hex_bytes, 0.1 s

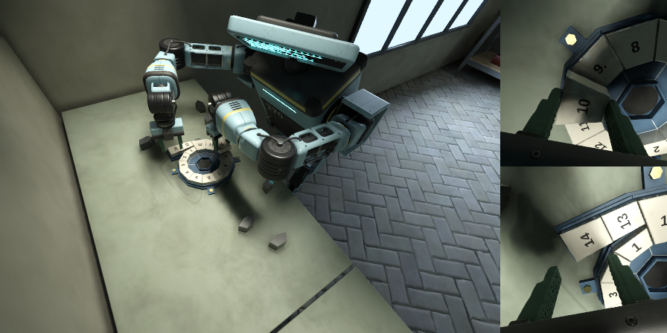R -255 694 639, 0 100 -1, 96 0 29, 56. L -61 696 670, 0 100 1, -70 1 -71, 51. Base. Camera 768, 6 78 63, 100 -8 0

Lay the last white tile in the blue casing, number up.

8008008008008008007DD7E97FC80F8048097F89F6800800800
